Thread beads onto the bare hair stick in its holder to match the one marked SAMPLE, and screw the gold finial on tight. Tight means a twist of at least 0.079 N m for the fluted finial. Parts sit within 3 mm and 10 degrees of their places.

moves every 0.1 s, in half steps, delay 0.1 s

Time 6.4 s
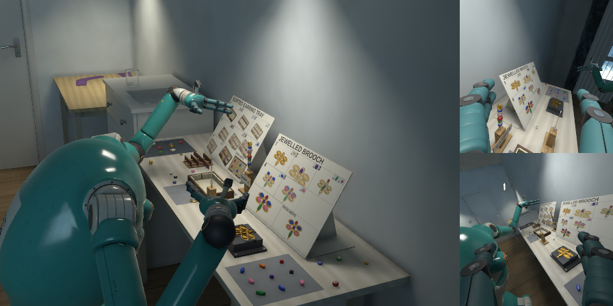C520 R494641555497507600596527501126t500425646i512574647m488574647e454692470 L487630717568508427428489432126t500575645i512426647m488426647e406678725

hold
R500494500e505502506 L500494500
R498480499501500498500e513500519 L497478500501500498500e498480499
R498462499e515490526 L496460499e497462498
R496450499500500497500e518474526 L496446499501500498500e497450498
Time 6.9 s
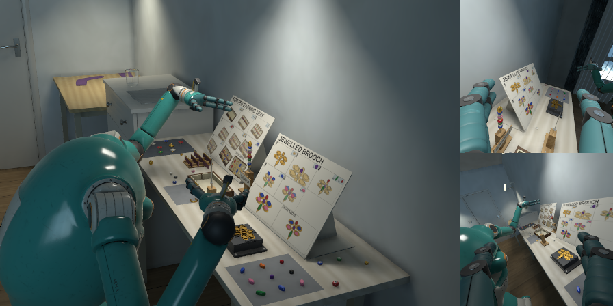C520 R494638555497506600597526501126t500425646i512574647m488574647e455692471 L486626717568508427428490432126t500575645i512426647m488426647e406676725

R496442499e518464523 L496442499e497444498
R498446499e510462520 L498446499e495446496
R498454499500500500500e503462517 L498452499498500499500e495448494
R498456499501500498500e498462516 L498456499500500497500e493452492
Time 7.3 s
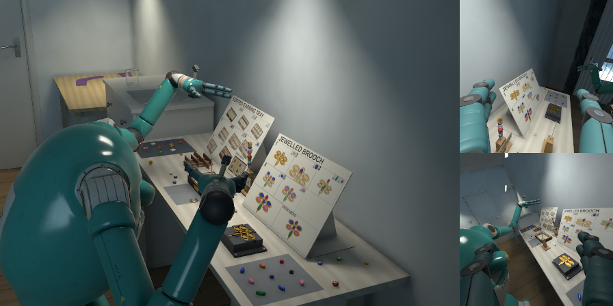C520 R493624555497506600597525502126t500425646i512574647m488574647e459683477 L485612716568507427428491432126t500575645i512426647m488426647e405661725

R500460500e497462515 L498460499e492450491
R500462500e494462515 L500464500e490448493
R502468501499502502500e491464516 L503472502500500503500e490450490
R506482502498502503500e484470515 L508488503499500504500e489456487
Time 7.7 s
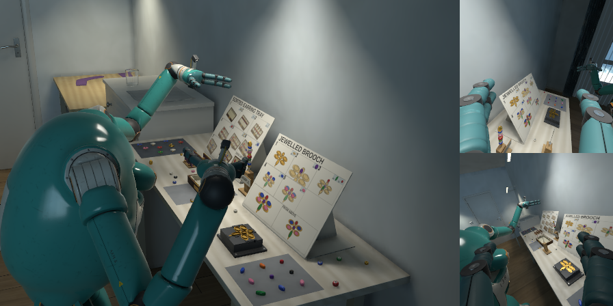C520 R493616555497506600597524502126t500425646i512574647m488574647e459676480 L485604716568506427427492432126t500575645i512426647m488426647e404653723

R509502502496500505500e486484512 L510508503498500506500e490476490
hold
R504506501 L503510502
L499494502
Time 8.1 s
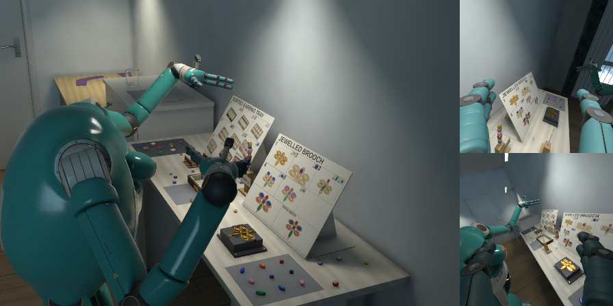C520 R495617555497507600596527501126t500425646i512574647m488574647e456673483 L487606717568508427428488432126t500575645i512426647m488426647e402647721

hold
hold
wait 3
L498498499
hold
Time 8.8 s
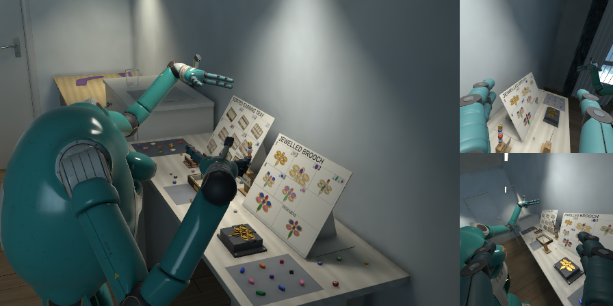C520 R494616555497507600596527501126t500425646i512574647m488574647e456673483 L487605717568508427428489432126t500575645i512426647m488426647e403647722

hold
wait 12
B501500506
B504501516
B507502529
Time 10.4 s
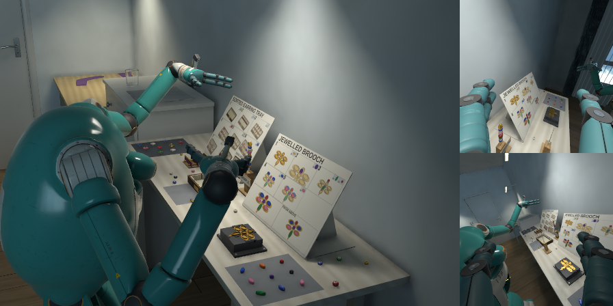C520 R495616557495507600596526503126t500425646i512574647m488574647e459673484 L484605719569508428429489430126t500575645i512426647m488426647e400647722

B509503541
B511503552
B513504561
B515504568
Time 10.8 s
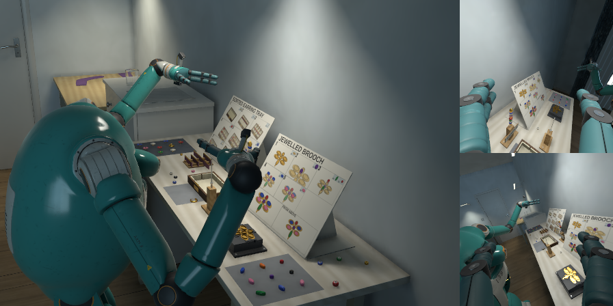C520 R502616572482507598595526515126t500425646i512574647m488574647e472673492 L471605731578508438438489422126t500575645i512426647m488426647e389647723

B516504572
B517505575
B517505575
B516505574
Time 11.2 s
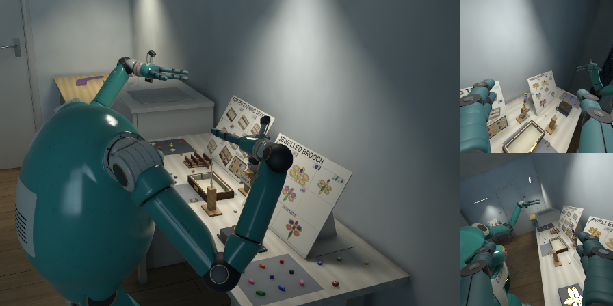C520 R509616599461507592589526536126t500425646i512574647m488574647e497673514 L444605747590508456457489410126t500575645i512426647m488426647e366647722

B515505571
B514504564
B512503555
B510503546
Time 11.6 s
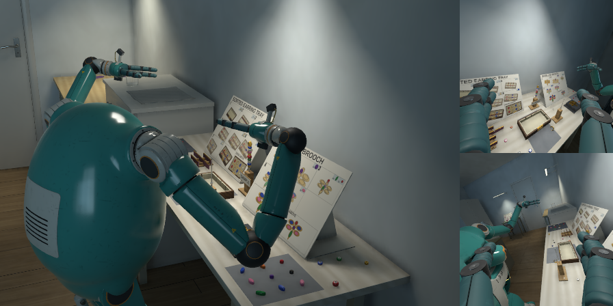C520 R510616628441507581579526555126t500425646i512574647m488574647e519672546 L413605757597508478478489403126t500575645i512426647m488426647e340647714

B508502536
B505501523
B502501510
hold
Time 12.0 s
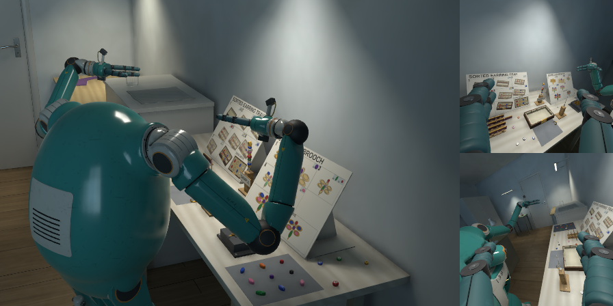C520 R509616637435507576575527561126t500425646i512574647m488574647e524672556 L402605759599508485486489402126t500575645i512426647m488426647e333647710

hold
hold
hold
hold
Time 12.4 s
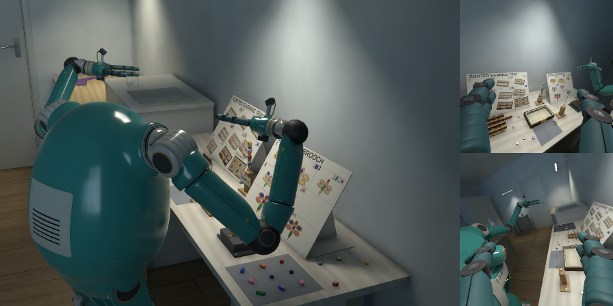C520 R509616637436507576575526561126t500425646i512574647m488574647e524673557 L402605759599508485486489402126t500575645i512426647m488426647e333647710

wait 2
E487501
E461502
E428505
E397507
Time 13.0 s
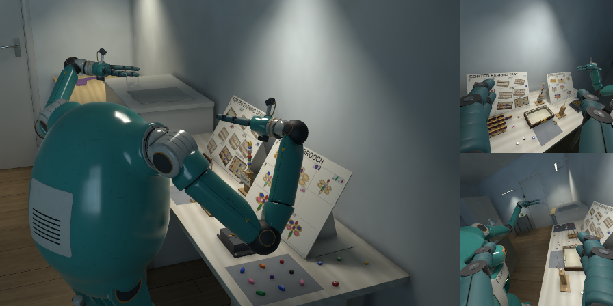C520 R509616637436507576575526561126t500425646i512574647m488574647e524673557 L402605759599508485486489402126t500575645i512426647m488426647e333647710

E374508
E365508
E371508
E392507
